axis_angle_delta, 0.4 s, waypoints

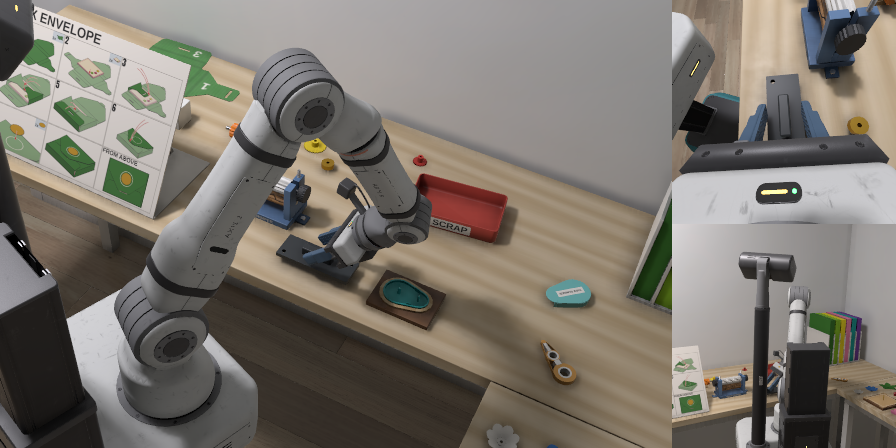R 415 48 47, -24 67 -71, 94 35 1, 46. Base. Camera -347 -748 1205, 50 50 -70, 74 -67 6

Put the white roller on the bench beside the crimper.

position: 0.5 3.2 5.3; rotation: -0.76 -0.65 -0.02 0.5
base: 0.0 0.0 0.0
